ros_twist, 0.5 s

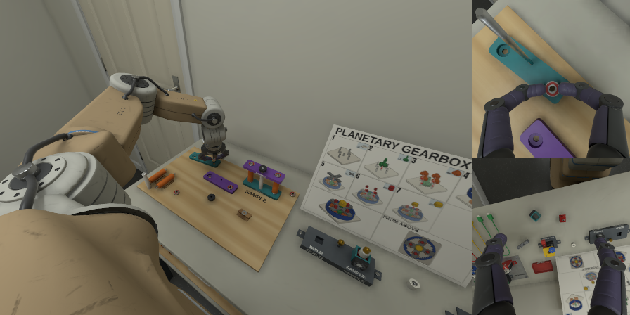R 337 -231 308, 0 0 -100, 0 100 0, 126, tips 0 -74 146, 0 74 147. L 425 601 37, 24 44 -86, 88 -48 0, 15, tips 0 17 130, 0 -15 131. Base. Head 48 39. Camera 81 66 548, 52 58 -63, 75 -67 0

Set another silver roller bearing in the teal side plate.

right_twist: {linear: {x: 0.000, y: 0.000, z: 0.000}, angular: {x: 0.00, y: 0.00, z: 0.00}}
right_gripper: {position: 0.126}
right_thumb: {thumb_x: 0.000, thumb_y: 0.000, thumb_z: 0.000}
right_index: {index_x: 0.000, index_y: 0.000, index_z: 0.000}
left_twist: {linear: {x: -0.002, y: 0.001, z: -0.031}, angular: {x: 0.00, y: 0.00, z: 0.00}}
left_gripper: {position: 0.000}
left_thumb: {thumb_x: 0.000, thumb_y: 0.007, thumb_z: 0.003}
left_index: {index_x: 0.000, index_y: -0.009, index_z: 0.005}
cmd_vel: {linear: {x: 0.000, y: 0.000}, angular: {z: 0.000}}
head: {pan: 0.00, tilt: 0.00}
